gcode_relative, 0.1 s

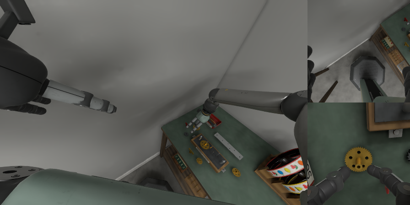R 582 -264 59, 0 0 -100, -63 78 0, 24, tips 0 -21 145, 23 102 129, 0 20 147, -23 103 129. L 243 195 593, 42 0 -91, 0 -100 0, 126, tips 0 76 145, 23 -74 147, 0 -74 147, -23 -74 147. Base. Camera 132 12 750, 66 10 -74, 15 -99 0

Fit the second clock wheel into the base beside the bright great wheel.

T1 G91 G1 X-0.3 Y-0.6 Z-5.6 A0.1 B-0.3 C0.5 S19.2
T1 M100 (thumb) 0.0 4.1 0.0
T1 M100 (middle) 0.0 -3.6 0.0
